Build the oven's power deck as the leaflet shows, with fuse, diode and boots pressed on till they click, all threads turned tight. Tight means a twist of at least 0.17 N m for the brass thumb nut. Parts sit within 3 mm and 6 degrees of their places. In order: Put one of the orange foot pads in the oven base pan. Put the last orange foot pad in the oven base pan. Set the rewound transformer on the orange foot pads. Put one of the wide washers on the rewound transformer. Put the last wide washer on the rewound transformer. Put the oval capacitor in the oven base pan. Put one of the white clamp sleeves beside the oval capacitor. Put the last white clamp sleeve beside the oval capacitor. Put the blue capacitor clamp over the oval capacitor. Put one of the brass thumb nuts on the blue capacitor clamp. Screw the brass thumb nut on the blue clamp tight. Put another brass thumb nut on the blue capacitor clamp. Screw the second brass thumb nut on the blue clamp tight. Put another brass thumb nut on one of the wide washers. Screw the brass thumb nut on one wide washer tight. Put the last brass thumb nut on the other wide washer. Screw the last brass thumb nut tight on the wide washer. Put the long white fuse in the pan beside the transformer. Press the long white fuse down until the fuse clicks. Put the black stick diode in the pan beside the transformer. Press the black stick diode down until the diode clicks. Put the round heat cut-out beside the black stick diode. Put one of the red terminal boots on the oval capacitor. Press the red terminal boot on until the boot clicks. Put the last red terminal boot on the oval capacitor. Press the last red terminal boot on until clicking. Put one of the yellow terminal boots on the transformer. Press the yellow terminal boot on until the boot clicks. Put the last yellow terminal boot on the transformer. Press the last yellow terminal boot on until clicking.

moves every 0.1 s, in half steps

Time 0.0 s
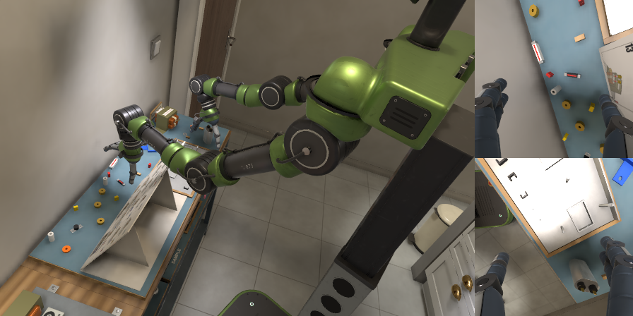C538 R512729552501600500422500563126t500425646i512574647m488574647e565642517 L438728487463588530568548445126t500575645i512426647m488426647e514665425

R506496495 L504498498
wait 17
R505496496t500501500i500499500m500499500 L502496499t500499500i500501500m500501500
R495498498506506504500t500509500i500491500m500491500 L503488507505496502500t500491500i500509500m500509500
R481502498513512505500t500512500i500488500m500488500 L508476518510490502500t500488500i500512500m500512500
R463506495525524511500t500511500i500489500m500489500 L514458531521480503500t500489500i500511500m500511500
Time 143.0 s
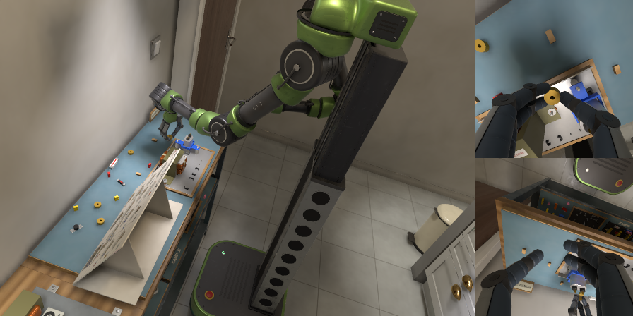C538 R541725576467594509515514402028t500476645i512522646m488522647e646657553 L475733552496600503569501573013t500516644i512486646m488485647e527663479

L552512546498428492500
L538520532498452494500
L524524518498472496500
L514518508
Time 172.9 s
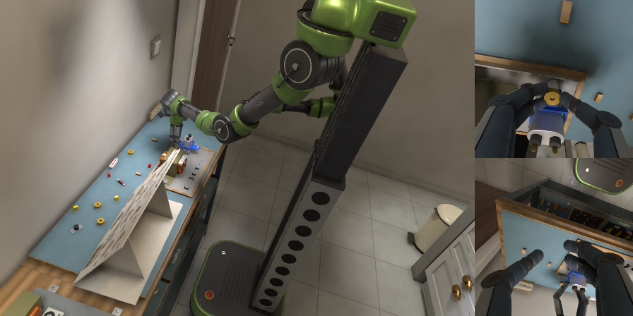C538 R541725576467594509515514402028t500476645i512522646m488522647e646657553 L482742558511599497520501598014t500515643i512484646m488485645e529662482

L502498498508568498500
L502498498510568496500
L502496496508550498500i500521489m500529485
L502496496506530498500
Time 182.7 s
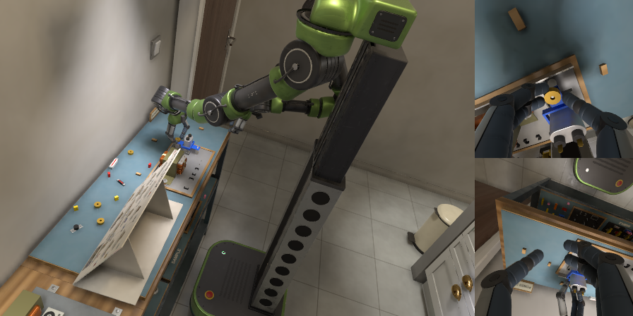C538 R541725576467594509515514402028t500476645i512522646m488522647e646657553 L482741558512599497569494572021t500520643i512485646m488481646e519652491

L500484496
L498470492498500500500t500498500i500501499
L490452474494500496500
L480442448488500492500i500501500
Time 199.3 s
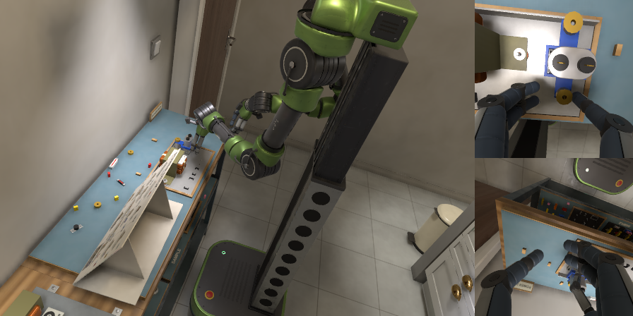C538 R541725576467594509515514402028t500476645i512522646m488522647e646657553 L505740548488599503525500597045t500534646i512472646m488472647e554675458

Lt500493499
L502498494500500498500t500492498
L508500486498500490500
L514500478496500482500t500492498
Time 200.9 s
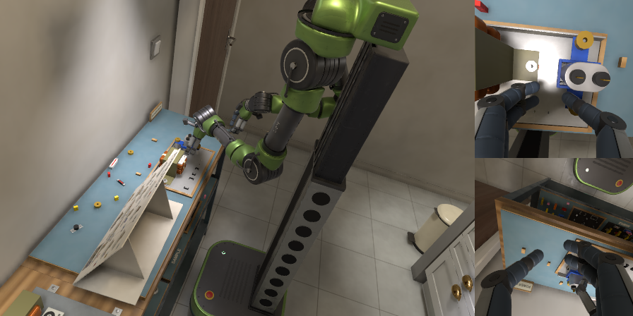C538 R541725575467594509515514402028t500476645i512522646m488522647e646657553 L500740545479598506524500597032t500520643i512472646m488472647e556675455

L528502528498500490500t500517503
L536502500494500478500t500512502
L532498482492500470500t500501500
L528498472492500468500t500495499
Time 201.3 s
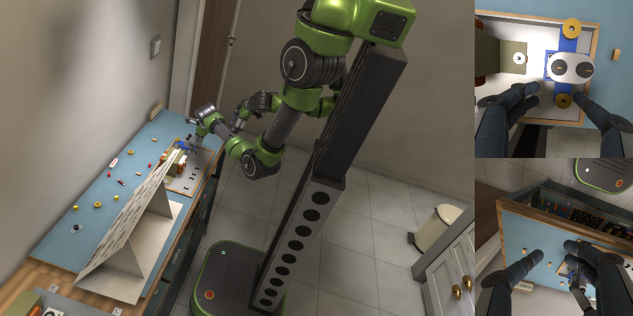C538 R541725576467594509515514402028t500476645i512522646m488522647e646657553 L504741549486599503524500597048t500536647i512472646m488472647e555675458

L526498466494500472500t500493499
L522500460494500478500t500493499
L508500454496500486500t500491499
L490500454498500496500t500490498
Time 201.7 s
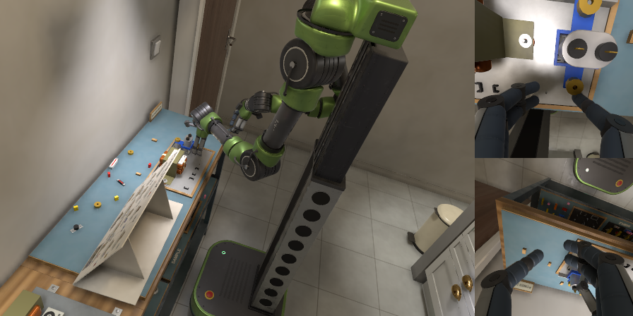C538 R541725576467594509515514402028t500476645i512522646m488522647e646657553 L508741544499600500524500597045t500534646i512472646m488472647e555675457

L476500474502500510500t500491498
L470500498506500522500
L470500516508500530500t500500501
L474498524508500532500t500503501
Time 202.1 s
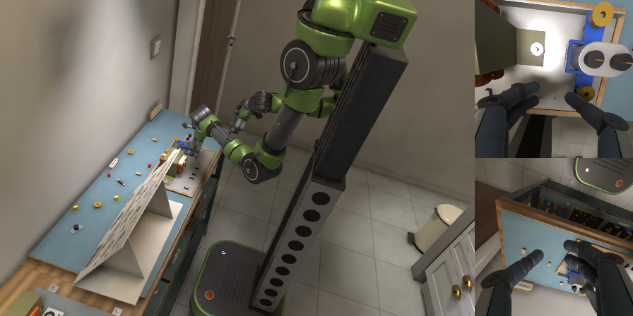C538 R541725575467594509515514402028t500476645i512522646m488522647e646657553 L504741541492600502524500597034t500523644i512472646m488472647e556675454

L474498532508500528500t500507502
L478500540506500522500t500510502
L492500548t500513502
L512502550t500515503
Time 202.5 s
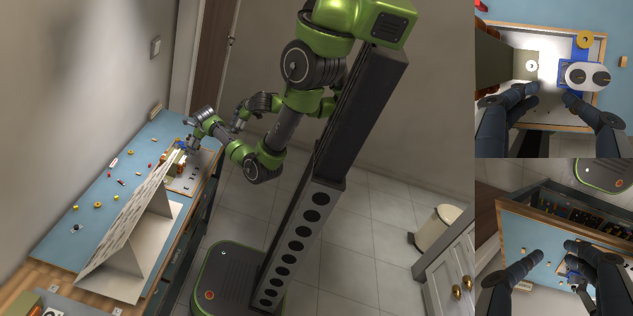C538 R541725575467594509515514402028t500476645i512522646m488522647e646657553 L500740545479598506524500597032t500520644i512472646m488472647e556675455

L528502530498500490500t500516503
L536504502494500478500t500512502
L532498480492500470500t500501500
L528498470492500468500t500495499
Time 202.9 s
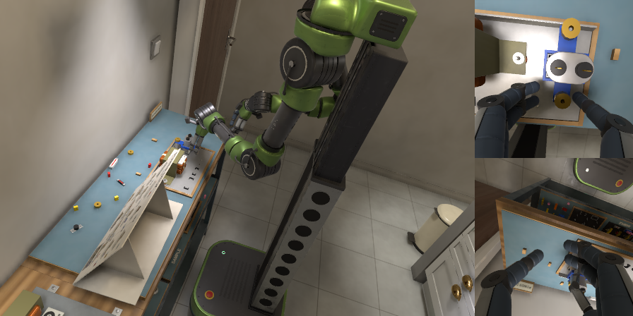C538 R541725576467594509515514402028t500476645i512522646m488522647e646657553 L504741549487599503524500597047t500536646i512472646m488472647e555675458

L526498466494500472500
L522500460494500478500t500493499
L508502454t500491499
L490500454498500496500t500490498
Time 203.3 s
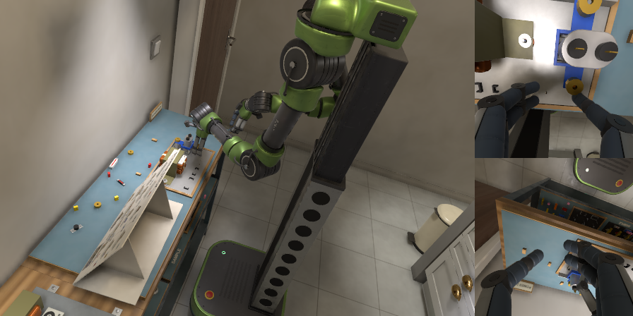C538 R541725576467594509515514402028t500476645i512522646m488522647e646657553 L508741544500600500525500597045t500533646i512472646m488472647e555675457

L476500474502500510500t500491498
L472500498506500522500t500495499
L472500516508500530500t500501501
L474498526508500532500t500503501
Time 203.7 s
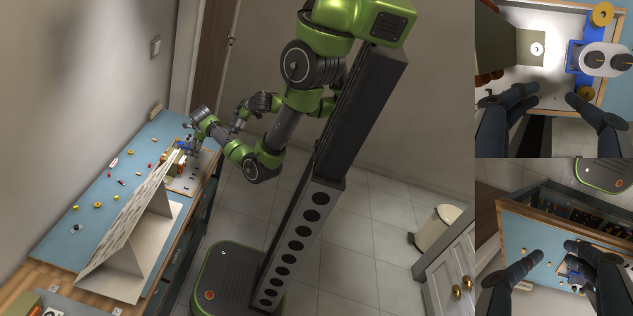C538 R541725575467594509515514402028t500476645i512522646m488522647e646657553 L504741541492600502524500597034t500523644i512472646m488472647e556675454

L472498532508500530500t500507502
L476498542506498524500t500510502
L492500548t500513503
L512500550502500504500t500516503
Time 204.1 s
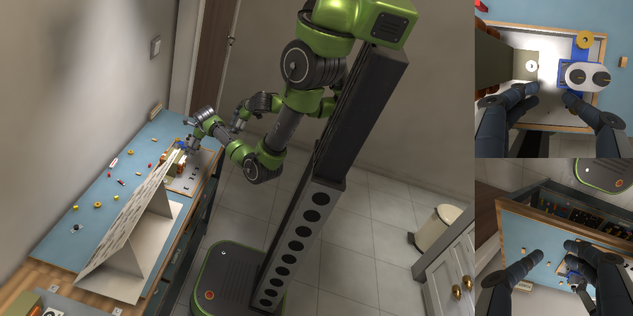C538 R541725575467594509515514402028t500476645i512522646m488522647e646657553 L500740545479598506524500597032t500520644i512472646m488472647e556675455

L528502528498500490500t500516503
L534504502494502478500t500513501
L524500488494500480500t500501500
Lt500495499
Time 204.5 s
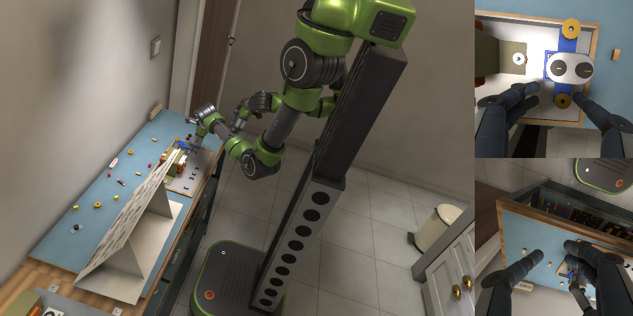C538 R541725576467594509515514402028t500476645i512522646m488522647e646657553 L503741549484599504524500597048t500536646i512472646m488472647e555675458

Lt500493499
Lt500494499
L502500496t500493499
Lt500492499
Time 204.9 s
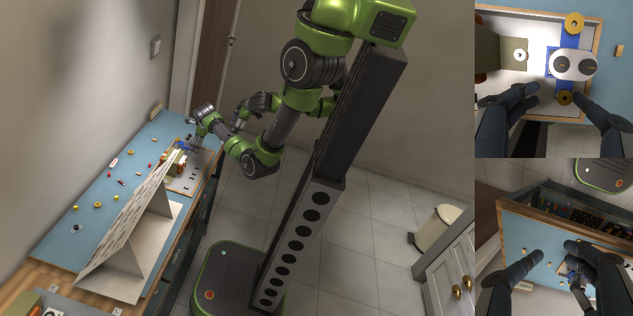C538 R541725576467594509515514402028t500476645i512522646m488522647e646657553 L504741548488599503524500597046t500535646i512472646m488472647e554675458

L504500494500500498500t500491499
L510500486498500490500t500490499
L518500478496502480500t500490498
L522502466494502478500t500489498
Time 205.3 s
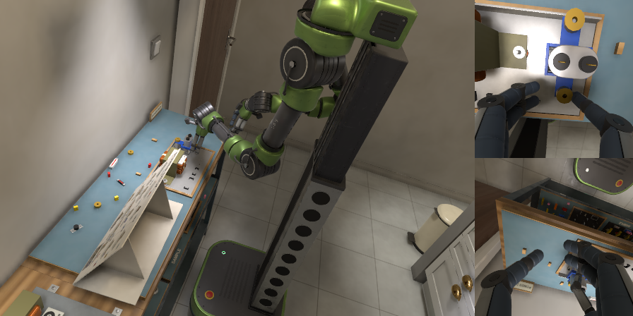C538 R541725576467594509515514402028t500476645i512522646m488522647e646657553 L506741548492600503524499597045t500533646i512472646m488472647e554675458

L522502456494500480500t500488498
L506502448
L488500452498500496500t500488498
L474500474502500508500t500495499
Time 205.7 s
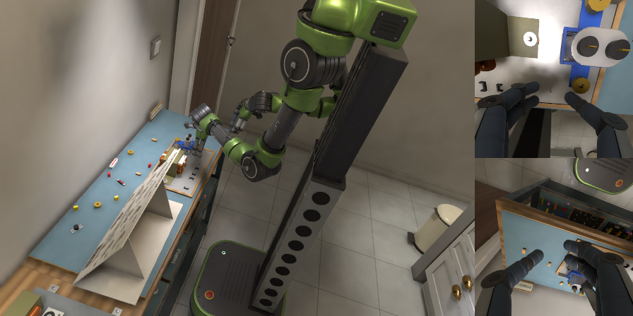C538 R541725576467594509515514402028t500476645i512522646m488522647e646657553 L508741541500600500524500597034t500523645i512472646m488472647e555675456

L472500500504500522500t500504501
L472500518508500530500t500507501
L474498526508500532500t500507501
L474496532508500530500t500507501
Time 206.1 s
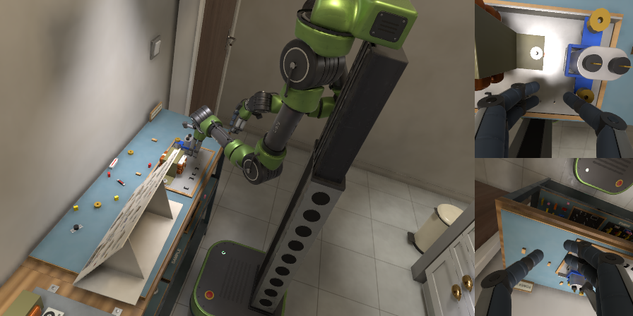C538 R541725575467594509515514402028t500476645i512522646m488522647e646657553 L503741541488599503525500597032t500521644i512472646m488472647e556676454

L478496540506500522500t500510502
L492498548504500514500t500513503
L512500550502500504500t500515503
L528504530498500490500t500517503
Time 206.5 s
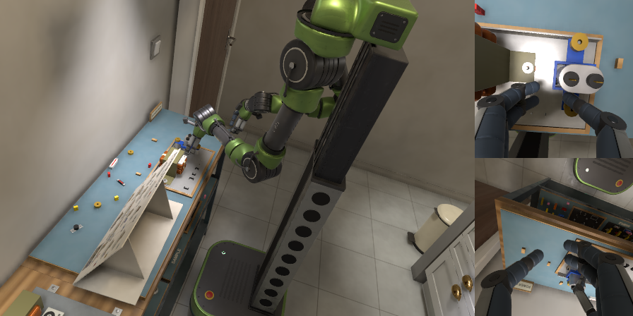C538 R541725575467594509515514402028t500476645i512522646m488522647e646657553 L500740547479598506525500597035t500524645i512472646m488472647e555675456

L536506502494500478500t500514502
L534502482492500470500t500504500
L530498472492500468500t500496499
L526498466494500472500t500493499
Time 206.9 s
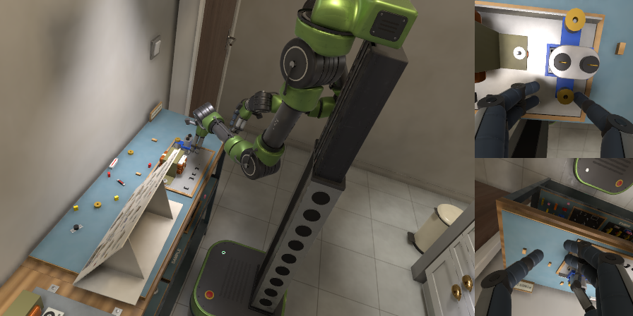C538 R541725576467594509515514402028t500476645i512522646m488522647e646657553 L506741548491600502525500597047t500536646i512472646m488472647e554675458

L522500460494500478500t500492499
L508502454t500491499
L490500454498500496500t500490499
L476498474502500510500t500493499
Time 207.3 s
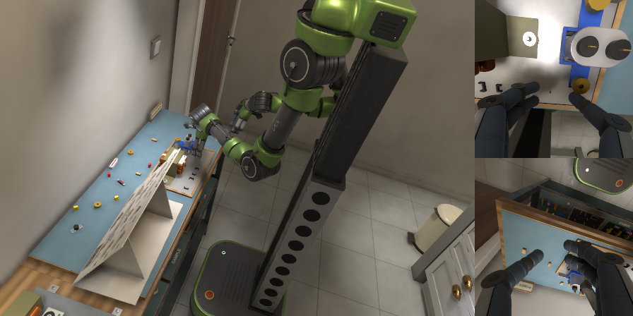C538 R541725576467594509515514402028t500476645i512522646m488522647e646657553 L508741542500600500525500597040t500529645i512472646m488472647e555675456

L472500498506500522500
L472498516508500530500t500501500
L474498526508500532500t500503501
L474496534508500530500t500506501
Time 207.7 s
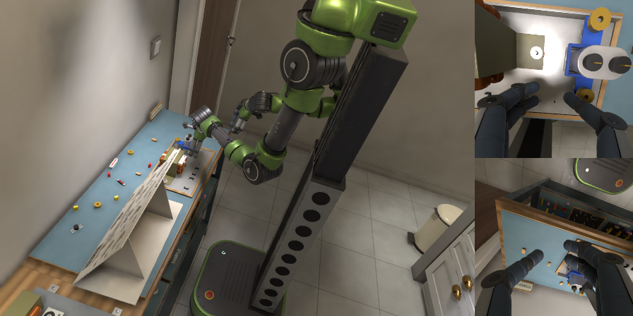C538 R541725575467594509515514402028t500476645i512522646m488522647e646657553 L503741541488599503525500597033t500521644i512472646m488472647e556676454

L476496542506498522500t500510502
L492498548t500513502
L512500550502500504500t500516503
L528502530498500490500t500517503
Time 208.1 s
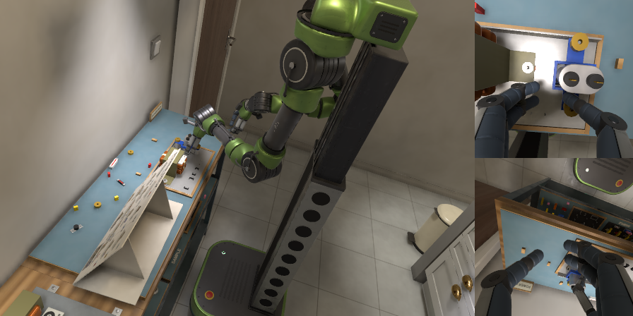C538 R541725575467594509515514402028t500476645i512522646m488522647e646657553 L500740547479598505524500597036t500524644i512472646m488472647e555675456

L536506502494502478500t500514502
L534502482492500470500t500503501
L530500470492500468500t500495500
L526498466494500472500t500493499
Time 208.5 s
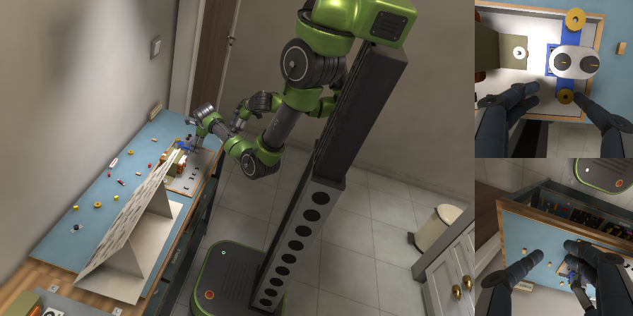C538 R541725576467594509515514402028t500476645i512522646m488522647e646657553 L506741548491600502525500597047t500536646i512472646m488472647e554675458

L522500460494500478500t500493499
L506500454t500491498
L490500454498500496500t500491498
L476498474502500510500t500493499
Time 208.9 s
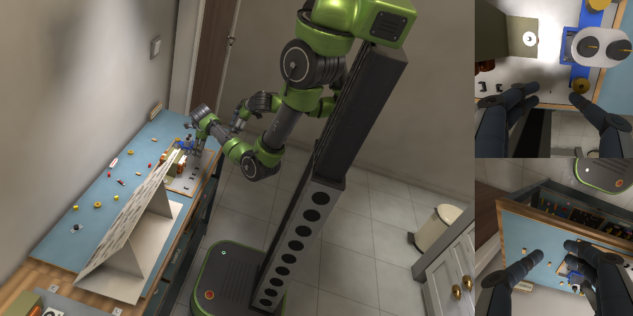C538 R541725576467594509515514402028t500476645i512522646m488522647e646657553 L508741542501600500525500597040t500529645i512472646m488472647e555675456

L472500498506500522500t500497500
L472498516508500530500t500501501
L474496526508500532500t500503501
L474496534508500530500t500506501
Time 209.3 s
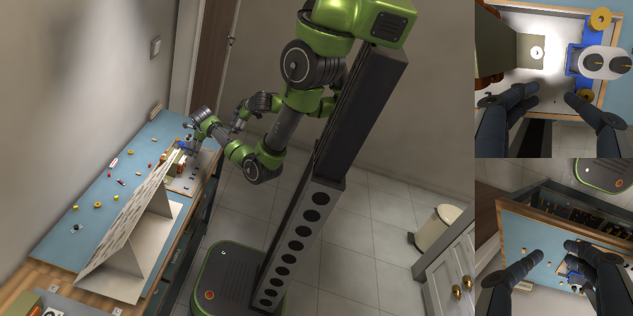C538 R541725575467594509515514402028t500476645i512522646m488522647e646657553 L503741541488599503525500597033t500522644i512472646m488472647e556676454

L476496542506500524500t500509502
L492498550t500512502
L512500550502500504500t500515503
L528504530498500490500t500517503
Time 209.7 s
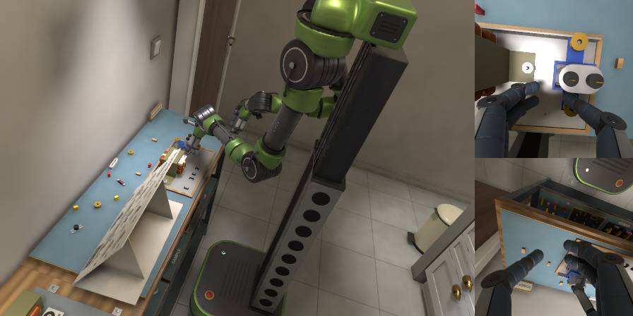C538 R541725575467594509515514402028t500476645i512522646m488522647e646657553 L500740547478597505525500597035t500524644i512472646m488472647e555675457

L536506502494500478500t500514502
L526502488496500480500t500503500
Lt500496499
Lt500493499
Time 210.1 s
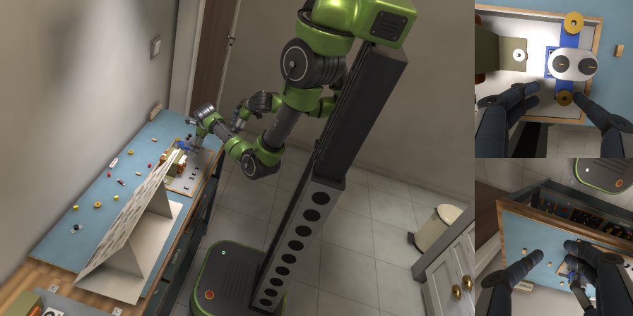C538 R541725576467594509515514402028t500476645i512522646m488522647e646657553 L505741548488599503525500597047t500535646i512472646m488472647e555675458

Lt500493499
Lt500492499
Lt500491499
L502500494498500498500t500490499
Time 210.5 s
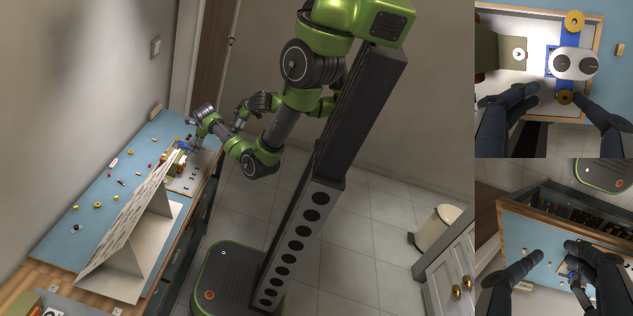C538 R541725576467594509515514402028t500476645i512522646m488522647e646657553 L505741548489599503525499597045t500534646i512472646m488472647e555675458

L508500486496500490500t500490499
L516498478494500482500t500490498
L520500466492500478500t500489498
L520500458494500480500t500488498
